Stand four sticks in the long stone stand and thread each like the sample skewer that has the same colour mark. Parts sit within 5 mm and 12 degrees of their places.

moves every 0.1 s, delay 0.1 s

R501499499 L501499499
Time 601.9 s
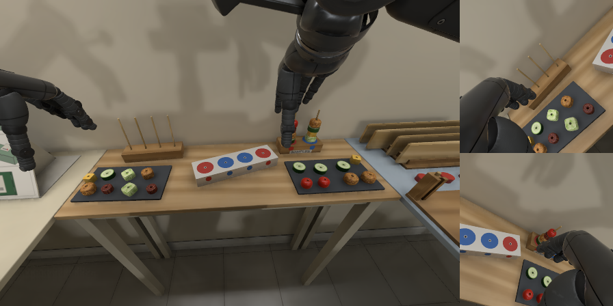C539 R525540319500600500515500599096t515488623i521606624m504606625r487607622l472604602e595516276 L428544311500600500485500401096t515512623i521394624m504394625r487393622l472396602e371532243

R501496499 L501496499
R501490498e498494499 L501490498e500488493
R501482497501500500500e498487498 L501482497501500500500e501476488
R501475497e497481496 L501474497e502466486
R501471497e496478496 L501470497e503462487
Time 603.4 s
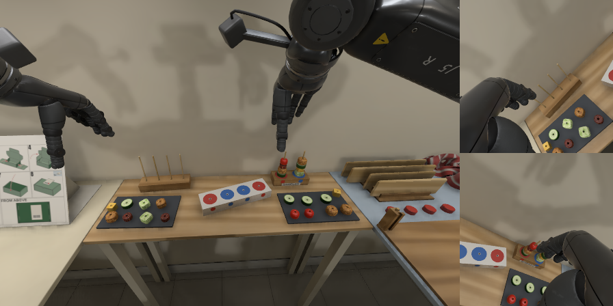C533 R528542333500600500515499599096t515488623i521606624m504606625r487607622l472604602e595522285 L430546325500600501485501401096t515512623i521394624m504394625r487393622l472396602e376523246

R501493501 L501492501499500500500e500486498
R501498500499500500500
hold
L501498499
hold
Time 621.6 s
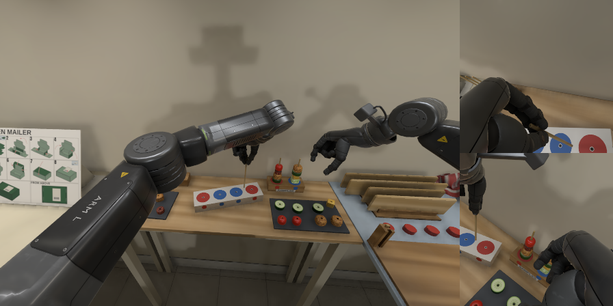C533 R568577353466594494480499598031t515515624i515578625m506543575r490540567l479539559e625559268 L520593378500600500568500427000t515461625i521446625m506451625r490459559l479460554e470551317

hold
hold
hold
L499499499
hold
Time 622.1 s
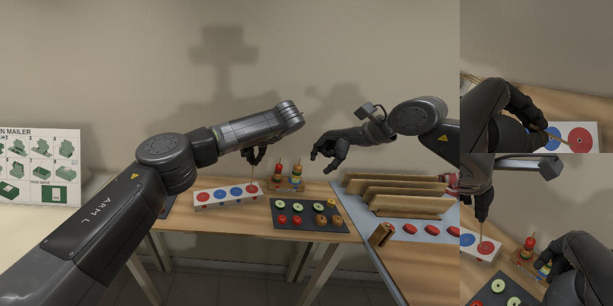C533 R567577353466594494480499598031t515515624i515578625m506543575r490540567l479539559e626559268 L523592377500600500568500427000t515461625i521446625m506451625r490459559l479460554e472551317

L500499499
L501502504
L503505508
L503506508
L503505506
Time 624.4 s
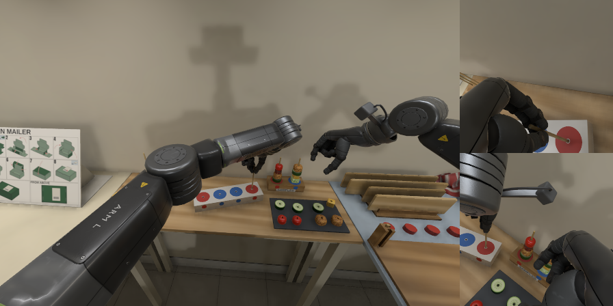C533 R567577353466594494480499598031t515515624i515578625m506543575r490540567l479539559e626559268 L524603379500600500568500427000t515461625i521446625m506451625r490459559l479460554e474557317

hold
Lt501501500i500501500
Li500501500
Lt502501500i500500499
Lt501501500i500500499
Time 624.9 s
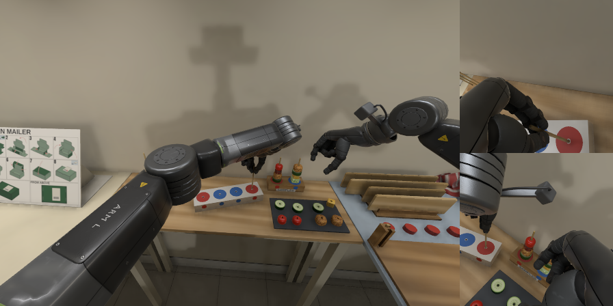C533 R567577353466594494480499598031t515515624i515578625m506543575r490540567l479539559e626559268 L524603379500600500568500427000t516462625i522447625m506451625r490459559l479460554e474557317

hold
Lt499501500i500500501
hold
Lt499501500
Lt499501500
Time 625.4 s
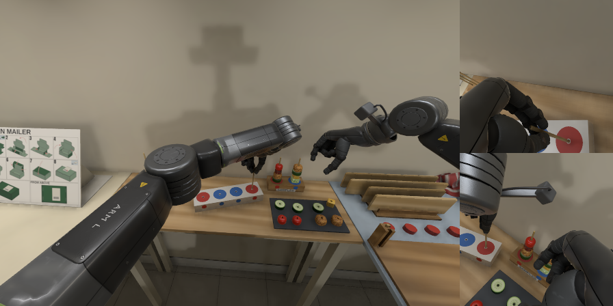C533 R567577353466594494480499598031t515515624i515578625m506543575r490540567l479539559e626559268 L524603379500600500568500427000t515464625i522446625m506451625r490459559l479460554e474557317

hold
hold
Lt500502500i502494500m500490501r500501504l500500504
Lt500507500i502488500m500484501
Lt500508499i502489500m500485500
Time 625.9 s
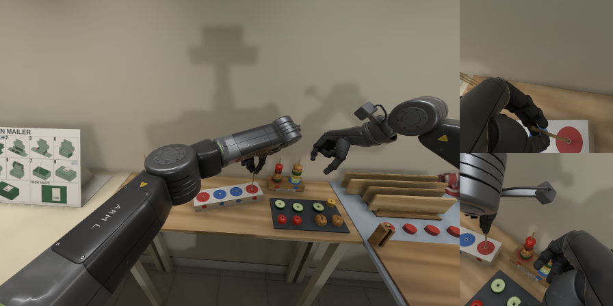C533 R567577353466594494480499598031t515515624i515578625m506543575r490540567l479539559e626559268 L524603379500600500568500427010t515467625i523441625m506442625r490460562l478460557e474557317

Lm500492500r500500502l500500502
Lt500503500r500500502
Li500499500r500500502
Ll501501501
Lr500499501
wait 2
L497498500
L496496501
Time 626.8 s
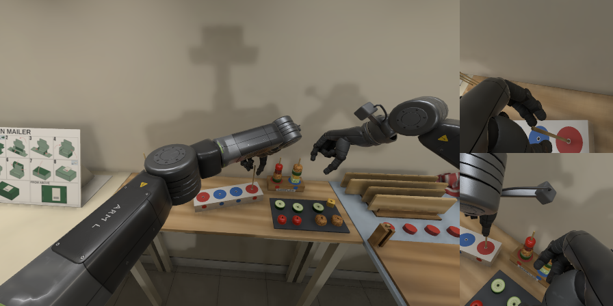C533 R567577353466594494480499598031t515515624i515578625m506543575r490540567l479539559e626559268 L524603379500600500568500427024t515473625i524434625m506434625r490460566l479461560e474557317

L496488501
L496479499
L491476495
L481480493e479489506
L464489499e463491509
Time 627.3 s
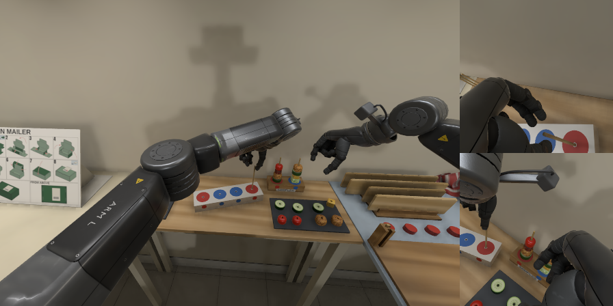C533 R567577353466594494480499598031t515515624i515578625m506543575r490540567l479539559e625559268 L521596379500600500568500427024t515473625i524434625m506434625r490460566l479461560e469553318

L449496507
L441499513
L441498515
L443497515
L443497514
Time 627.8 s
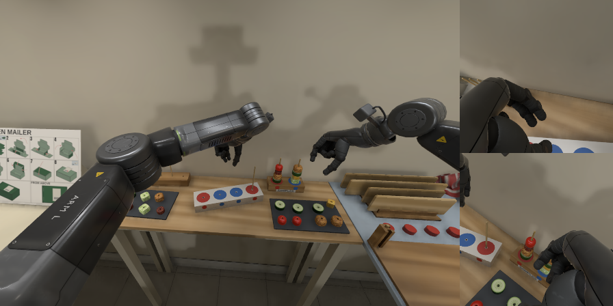C533 R568577353466594494480499598031t515515624i515578625m506543575r490540567l479539559e626559268 L496594383500600500568500427024t515473625i524434625m506434625r490460566l479461560e445553321

L443496515e459498496
L442496516e461497494
L441496516e464497493
L442496515
L441495515
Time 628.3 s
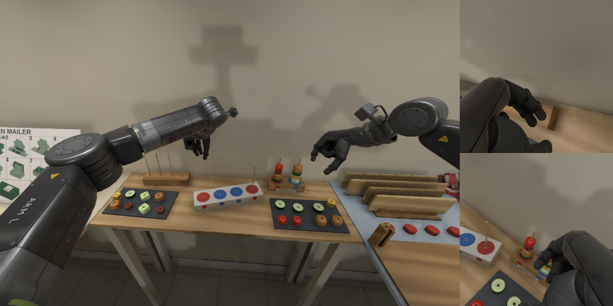C533 R568577353466594494480499598031t515515624i515578625m506543575r490540567l479539559e626559268 L468593391500600500568500427024t515473625i524434625m506434625r490460566l479461560e426552317

L443496515
L443495516
L446496515
L457499511e486499495
L471503507
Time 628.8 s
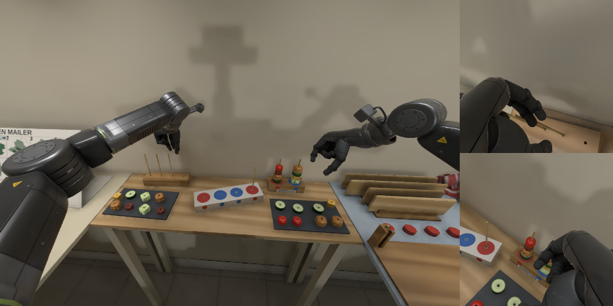C533 R568578353466594494480499598031t515515624i515578625m506543575r490540567l479539559e626560268 L440592399500600500568499427024t515473625i524434625m506434625r490460566l479461560e414553313

L486502503
hold
hold
hold
hold
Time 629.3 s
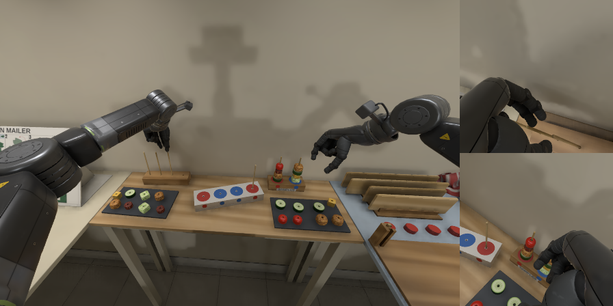C533 R568576353466594494480499598031t515515624i515578625m506543575r490540567l479539559e626559268 L435591400500600500568500427024t515473625i524434625m506434625r490460566l479461560e413552313

hold
L500499499500501500500
L501499498
L501499498
hold
L500499499
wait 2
Lt500494500i500505500m500505500
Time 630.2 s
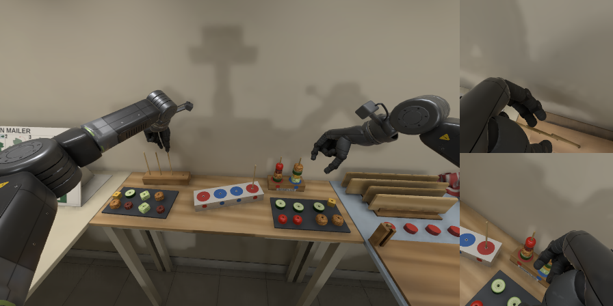C533 R568576353466594494480499598031t515515624i515578625m506543575r490540567l479539559e626559268 L435591400500600500567500426024t515473625i524434625m506434625r490460566l479461560e413552312

hold
Lt500494500i500505500m500505500
Lt500496499i499502500
Lt501487496i499506498m499506498r500500498l500500498
Lt500497499i500502499m500502499r500501500l500501500
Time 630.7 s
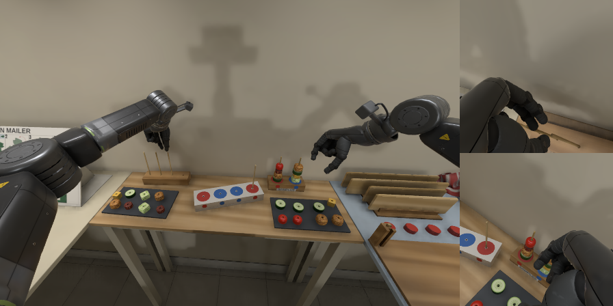C533 R568576353466594494480499598031t515515624i515578625m506543575r490540567l479539559e626559268 L435591400500600500567500426006t515463623i523441625m506441625r490460565l479461559e413552313

Lt501492498i500504499m500504499r500500499l500500499
Lt500506502i500498501m500498501r500500501l500500501
Lt500501500i500499500m500501500
Lt499506502i500498501m500498501
hold
Lt500500501i500500501m500501501
Lt500495500i500504500m500504500
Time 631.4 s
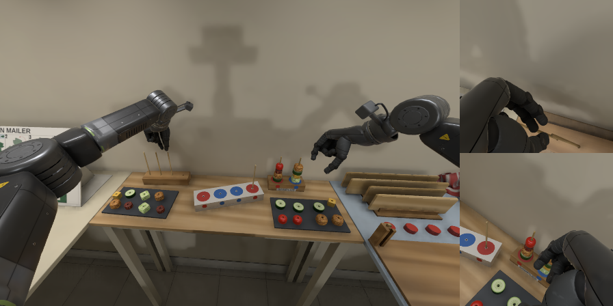C533 R568576353466594494480499598031t515515624i515578625m506543575r490540567l479539559e626559268 L435591400500600500567500426008t515464624i523441625m506442625r490460566l479461560e413552312

Lt500494500i500505500m500505500
Lt500495500i500505500m500505500
Li500505500m500504500
Lt500495498i500503499m500502499
Lt501483494i498508497m499507496r500500498l500500498
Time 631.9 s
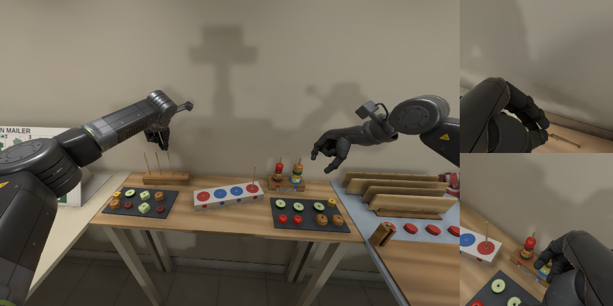C533 R568576353466594494480499598031t515515624i515578625m506543575r490540567l479539559e626559268 L435591400500600500567500426000t515458625i524447626m506448626r490460566l479461560e413552312

Lt502480492i498509496m499509495r500500497l501500497
Lt501490497i499504499m500505498r500500497l501499497
Lt500498499i500501499m501501499r500500497l501499497
Lt500512500i498499499
Lt500512500m500502499
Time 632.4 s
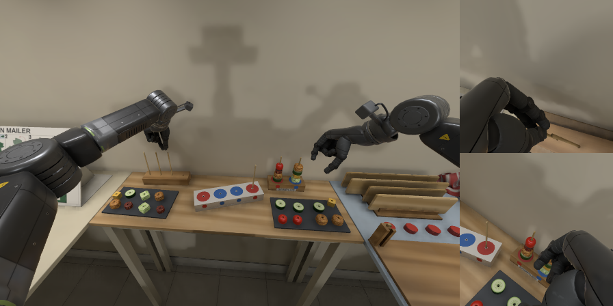C533 R568576353466594494480499598031t515515624i515578625m506543575r490540567l479539559e626559268 L435591400500600500567500426000t515456624i524448625m507448625r490460562l479460555e413552312

Lt499513500i498501499
hold
hold
Li499500500
hold
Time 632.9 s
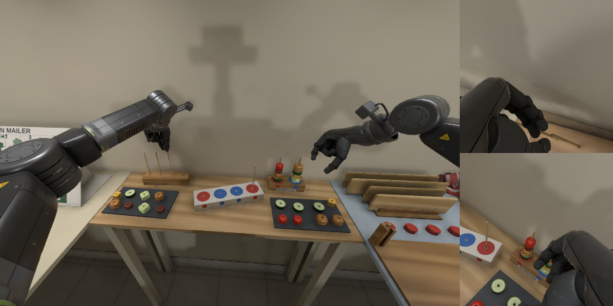C533 R568576353466594494480499598031t515515624i515578625m506543575r490540567l479539559e626559268 L435591400500600500567500426006t514471624i521448624m506450624r490460561l479460555e413552312

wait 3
Re500496499 L502507501e504500502
L503515502500499500500
L503521501
L502522499
L502518497
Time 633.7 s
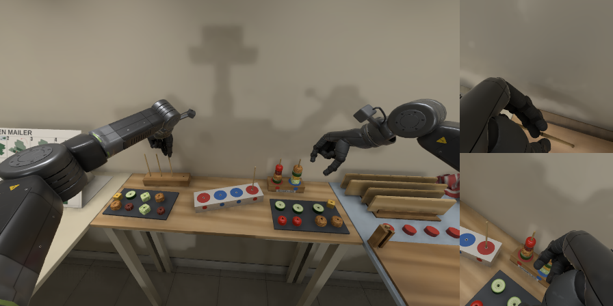C533 R568578353466594494480499598031t515515624i515578625m506543575r490540567l479539559e626559268 L437600401500600500568500427006t514471624i521448624m506450624r490460561l479460555e414556313

L502512496
L502506496
hold
hold
hold
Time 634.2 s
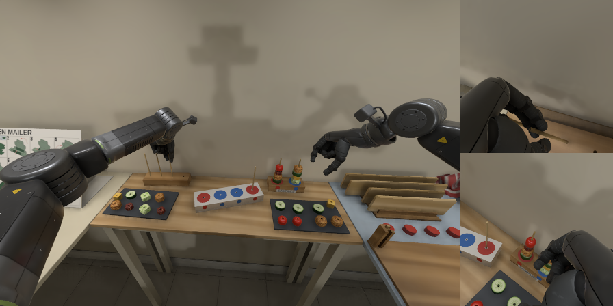C533 R568578353466594494480499598031t515515624i515578625m506543575r490540567l479539559e626559268 L437604401500600500568500427006t514471624i521448624m506450624r490460561l479460555e414558313

hold
Lt499499501
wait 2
Lt500498501
Lt500498500
Lt501496500
Lt501495499
hold
Lt501495499
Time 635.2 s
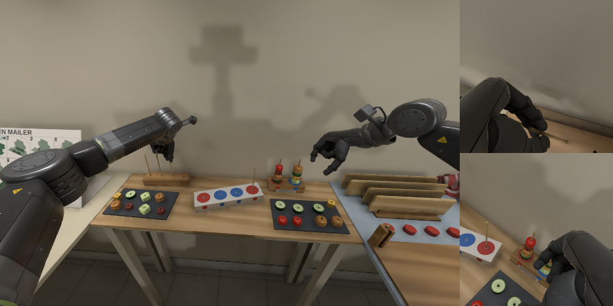C533 R568578353466594494480499598031t515515624i515578625m506543575r490540567l479539559e626559268 L437604401500600500568500427000t514465625i521448624m506450624r490460561l479460555e414558313

hold
hold
L499491499t500499500
L498481498i500501500
L499471498
L503468496
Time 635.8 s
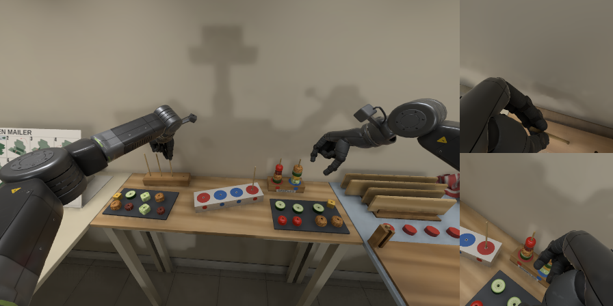C533 R568578353466594494480499598031t515515624i515578625m506543575r490540567l479539559e626559268 L437600400500600500568500427000t515463625i521448624m506450624r490460561l479460555e413556313

L520475491e507487501
L538484484e512489504
L551494479500501501500
L556499477
L557500477500500500500
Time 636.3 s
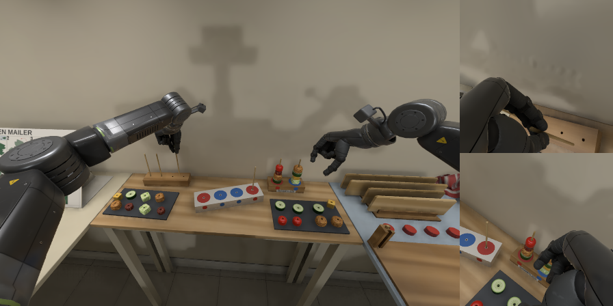C533 R568578353466594494480499598031t515515624i515578625m506543575r490540567l479539559e626559268 L452591394500600500568500426000t515463625i521448624m506450624r490460561l479460555e419551315

L557502476
L555501477e532499509
L556501476e535497508
L555500477e538497507
L555500477e539499505
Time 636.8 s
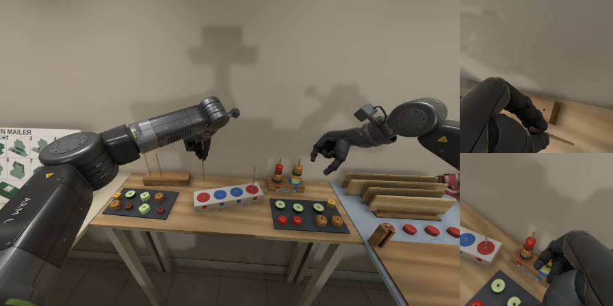C533 R568577353466594494480499598031t515515624i515578625m506543575r490540567l479539559e626559268 L481592383500600500568501427000t515463625i521448624m506450624r490460561l479460555e435551319

L553501478
Re500500500 L550501479e541496501
L539501483e534492500
L527499488e524493499
L512499493e512497499
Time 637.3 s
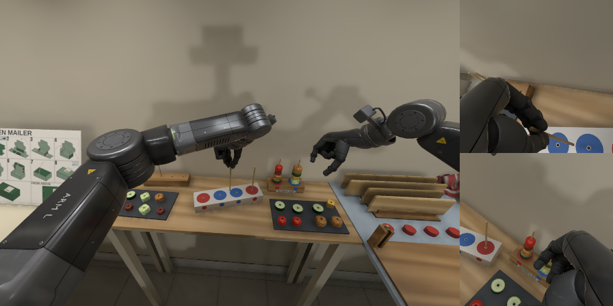C533 R568578353466594494480499598031t515515624i515578625m506543575r490540567l479539559e626559268 L505593374499600500568501427000t515463625i521448624m506450624r490460561l479460555e452549320

L503499497
hold
hold
hold
hold
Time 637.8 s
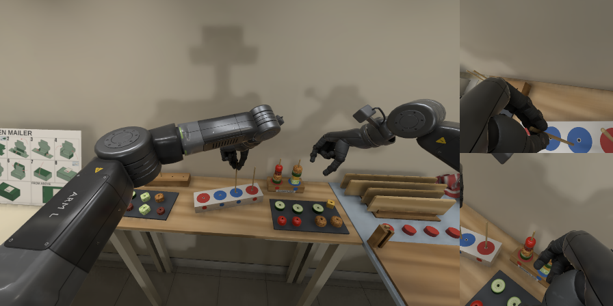C533 R568578353466594494480499598031t515515624i515578625m506543575r490540567l479539559e626559268 L507593373500600500568500427000t515463625i521448624m506450624r490460561l479460555e453549320

hold
L498499499
hold
hold
hold
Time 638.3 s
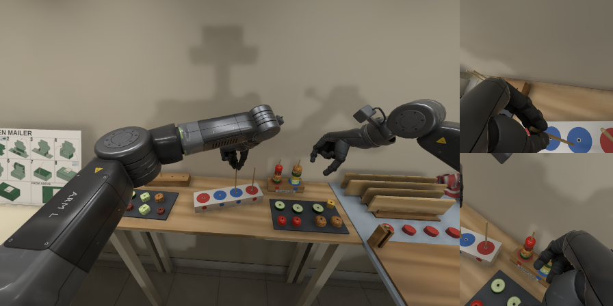C533 R568578353466594494480499598031t515515624i515578625m506543575r490540567l479539559e626559268 L507593373500600500568500427000t515463625i521448624m506450624r490460561l479460555e453549320

L500501503
L501504507
L502506507
L501505505
L500503502
L499503500
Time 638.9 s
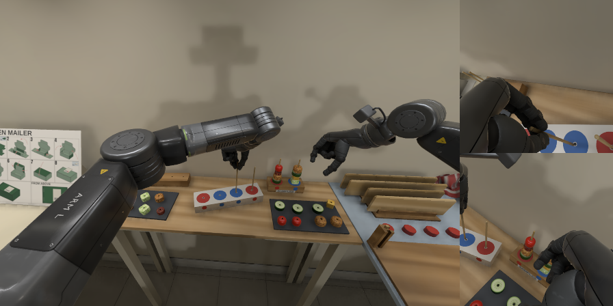C533 R568578353466594494480499598031t515515624i515578625m506543575r490540567l479539559e626559268 L508596376500600500568500427000t515463625i521448624m506450624r490460561l479460555e455551320

L499504499
L498505499
L497507498
L496510498
L497514498
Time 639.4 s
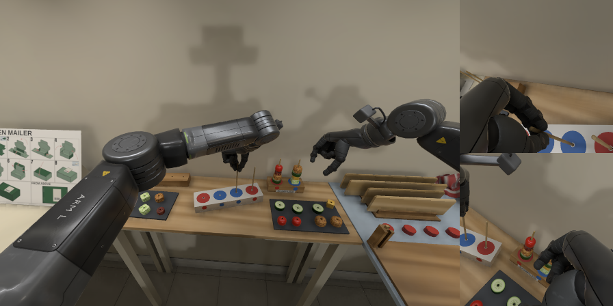C533 R568578353466594494480499598031t515515624i515578625m506543575r490540567l479539559e626559268 L508599376500600500568500426000t515463625i521448624m506450624r490460561l479460555e454553320

L497514499
L498509499
hold
hold
hold
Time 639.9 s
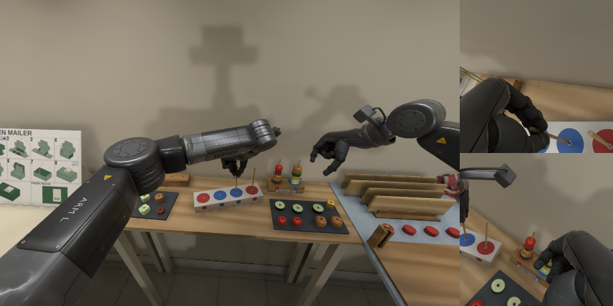C533 R568578353466594494480499598031t515515624i515578625m506543575r490540567l479539559e626559268 L507604376500600500568500427000t515463625i521448624m506450624r490460561l479460555e454555321

Lt501501500i501500500
Lt502501500i501499500
hold
L499499499t500501500i499500500
hold
Lt499501500
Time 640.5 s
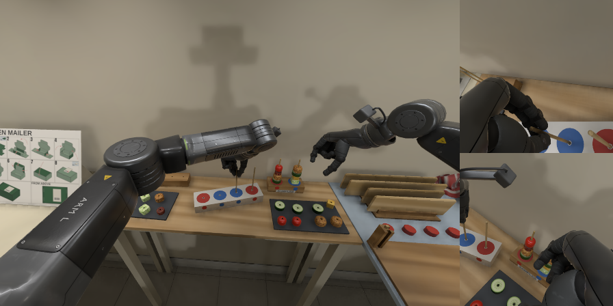C533 R568578353466594494480499598031t515515624i515578625m506543575r490540567l479539559e626559268 L507604376500600500568500427001t516465625i521447624m506450624r490460561l479460555e454555321

Lt499501500
Lt499502500
hold
Lt500502500
Lt500502500
Lt499502500
Lt499503500
L498499500
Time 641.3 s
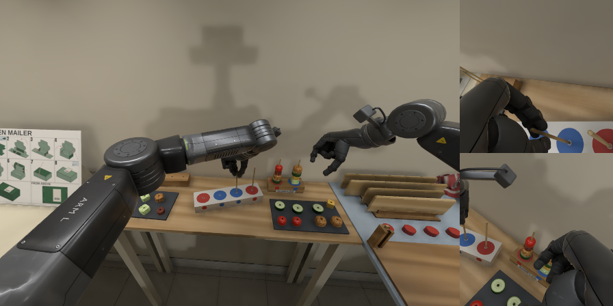C533 R568578353466594494480499598031t515515624i515578625m506543575r490540567l479539559e626559268 L507604376500600500568500427005t514469625i520448624m506450624r490460561l479460555e454555321

L497498501
L496493501
L497484500
L494473501
Re500500500 L486465503e493480498
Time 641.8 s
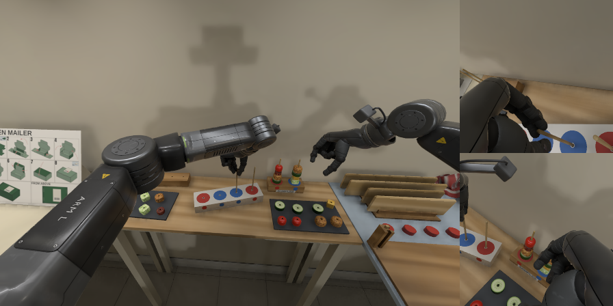C533 R568578353466594494480499598031t515515624i515578625m506543575r490540567l479539559e626559268 L506598377500600500568500426007t514471625i520448624m506450624r490460561l479460555e453553320

L472470507500499500500e482482499
L457483511e470491500
L448495514500498500500e462497498
L443500516
L445500515500498500500
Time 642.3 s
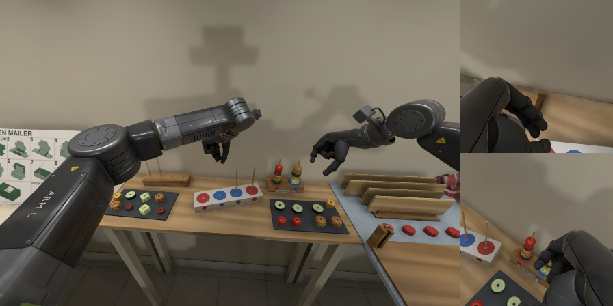C533 R568578353466594494480499598031t515515624i515578625m506543575r490540567l479539559e626559268 L487591383500600500569500428007t514471625i520448624m506450624r490460561l479460555e438548319

L445498515
L446499514500498500500
L444499515
L445500515500498500500e472499491
L445500515
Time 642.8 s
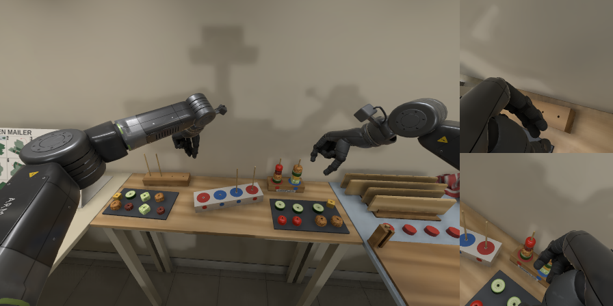C533 R568577353466594494480499598031t515515624i515578625m506543575r490540567l479539559e626559268 L459591390500600500571500430007t514471625i520448624m506450624r490460561l479460555e422549316

L445499515500498500500
L445498515
L447499514501498500500
L447499514
L454501512e489500495
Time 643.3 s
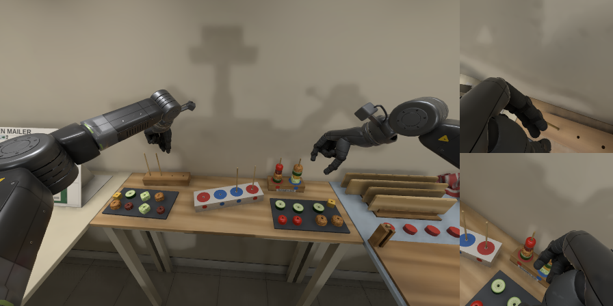C533 R568577353466594494480499598031t515515624i515578625m506543575r490540567l479539559e626559268 L432590398500600500573500432007t514471625i520448624m506450624r490460561l479460555e411550311

L466504509500499500500
L481504505
hold
L499499499
hold
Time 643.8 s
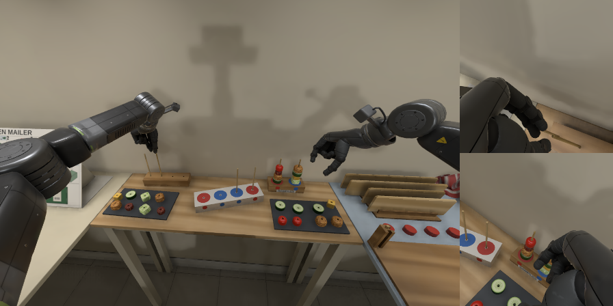C533 R568578353466594494480499598031t515515624i515578625m506543575r490540567l479539559e626559268 L423593401500600500574500433007t514471625i520448624m506450624r490460561l479460555e410551311

hold
hold
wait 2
L501499499
hold
hold
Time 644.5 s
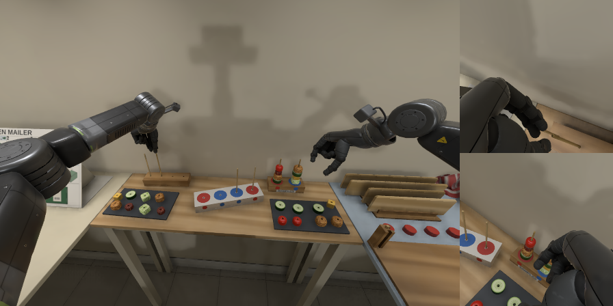C533 R568578353466594494480499598031t515515624i515578625m506543575r490540567l479539559e626559268 L423593401500600500574500433007t514471625i520448624m506450624r490460561l479460555e410551311

hold
L501507501t500501500
L503515502
L503521502
L503521500
L502517497
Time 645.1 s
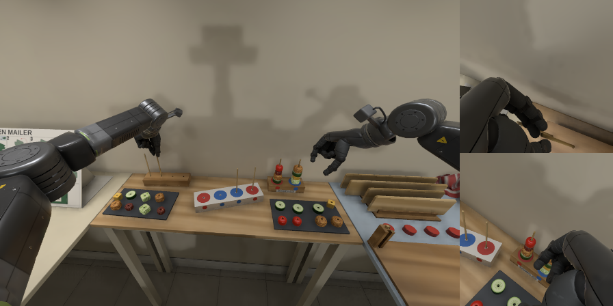C533 R568578353466594494480499598031t515515624i515578625m506543575r490540567l479539559e626559268 L424600402500600500574500433008t514472625i520448624m506450624r490460561l479460555e410554312

L503512495
L502506496
hold
hold
Lt500499501
Lt499499501
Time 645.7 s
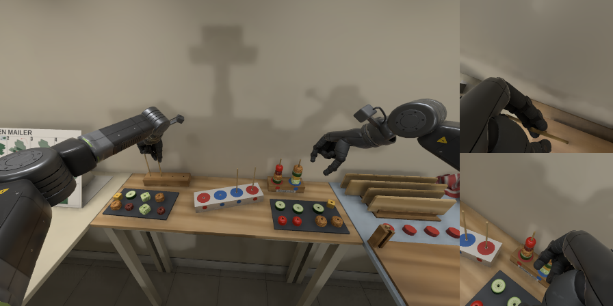C533 R568578353466594494480499598031t515515624i515578625m506543575r490540567l479539559e627559268 L425604401500600500574500433008t514472625i520448624m506450624r490460561l479460555e410556311

Lt500497500
Lt500495499
Lt501494499
hold
Lt501496500
Lt501496500
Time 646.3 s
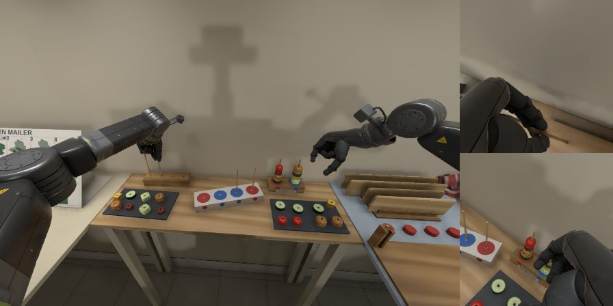C533 R568578353466594494480499598031t515515624i515578625m506543575r490540567l479539559e627559268 L425604401500600500574500433001t514465625i520448624m506450624r490460561l479460555e410556311

Lt501496499
Lt501494498i500501499
Lt501493498
Li500502499
Lt500496499
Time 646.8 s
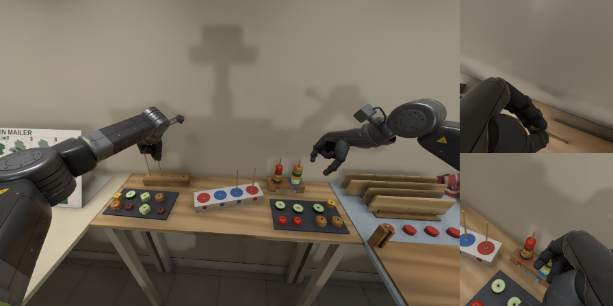C533 R568578353466594494480499598031t515515624i515578625m506543575r490540567l479539559e626559268 L425604401500600500574500433000t515461624i521447624m506450624r490460561l479460555e410556311

L500495498t499498500i500501500
L499488497
L499478497
L499470497t500495499
L509471493i500502499
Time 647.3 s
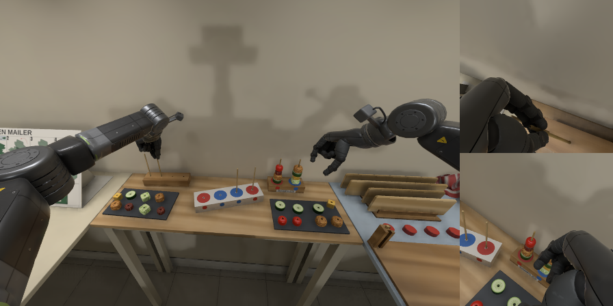C533 R568578353466594494480499598031t515515624i515578625m506543575r490540567l479539559e627559268 L425598400500600500574500433000t515461625i521446625m506450624r490460561l479460555e409553311

L527479486e506488501
L543489480e508490503
L552496476
L554499474
L554502473
